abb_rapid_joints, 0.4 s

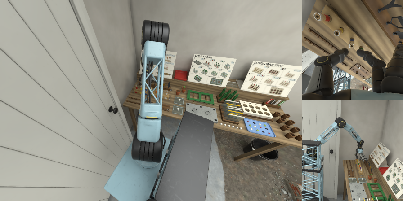R joints 69 40 12 97 -11 44 76, 409 -611 145, 1 0 -100, -62 -78 0, 24, tips 0 -25 176, 30 122 160, 0 22 178, -30 123 158. Torso joints 564. Base. Head -63 49. Camera -24 133 873, 30 -59 -75, -89 -45 0
MoveAbsJ [69.2,39.9,12.3,96.5,-10.8,44.5,76.4], vmax, fine, tool0;
g_MoveTo 23.5;
Set_thumb [0.0,-24.7,175.8];
Set_index [30.3,121.7,159.8];
Set_middle [0.0,22.1,178.3];
Set_ring [-30.3,122.8,158.4];
Set_torso [564.2];
Set_base [0.0,0.0,0.0];
Set_head [-63.0,48.8];

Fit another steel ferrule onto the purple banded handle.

MoveAbsJ [76.0,33.0,13.3,110.0,-11.1,38.2,72.3], vmax, fine, tool0;
g_MoveTo 23.8;
Set_thumb [0.0,-25.3,175.7];
Set_index [30.3,124.7,156.7];
Set_middle [0.0,23.0,178.2];
Set_ring [-30.3,124.0,157.3];
Set_base [-0.1,0.0,0.0];
Set_head [-62.9,48.8];
